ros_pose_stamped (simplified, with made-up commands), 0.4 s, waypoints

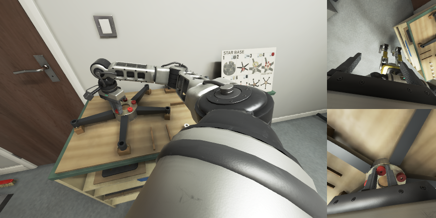R 479 -305 82, 0 0 -100, 100 7 0, 24. L 295 234 485, 0 0 -100, 0 -100 0, 110. Base. Head -60 42. Camera 82 -73 450, 37 -64 -67, -87 -50 0
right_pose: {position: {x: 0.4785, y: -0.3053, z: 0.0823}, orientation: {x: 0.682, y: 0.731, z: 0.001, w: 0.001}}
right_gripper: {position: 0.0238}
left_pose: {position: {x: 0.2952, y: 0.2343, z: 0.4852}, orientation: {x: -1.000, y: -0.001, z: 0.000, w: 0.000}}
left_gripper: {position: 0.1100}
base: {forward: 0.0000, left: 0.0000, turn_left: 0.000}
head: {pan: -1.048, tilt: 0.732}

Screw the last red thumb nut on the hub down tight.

right_pose: {position: {x: 0.4790, y: -0.3047, z: 0.0823}, orientation: {x: 0.929, y: 0.371, z: 0.000, w: 0.001}}
right_gripper: {position: 0.0005}
left_pose: {position: {x: 0.2954, y: 0.2346, z: 0.4851}, orientation: {x: -1.000, y: -0.001, z: 0.000, w: 0.000}}
base: {forward: 0.0000, left: 0.0000, turn_left: 0.001}
head: {pan: -1.046, tilt: 0.732}
